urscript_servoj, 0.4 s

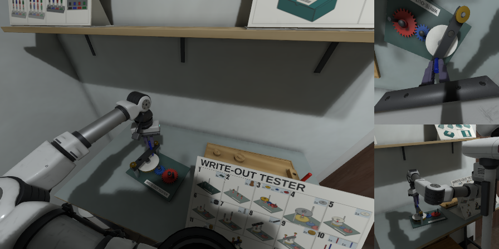R joints -89 99 81 109 79 95 139, 628 256 1027, 0 1 -100, -33 95 0, 11. Torso joints 671. Base. Camera 254 15 1474, 77 14 -62, 17 -98 0
servoj([-1.5513, 1.7239, 1.4207, 1.9070, 1.3825, 1.6600, 2.4340])
rq_move(229)
set_torso([0.671])
set_base([0.000, 0.000, 0.0000])

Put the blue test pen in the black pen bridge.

servoj([-1.5501, 1.7250, 1.4209, 1.9084, 1.3816, 1.6596, 2.4312])
rq_move(204)
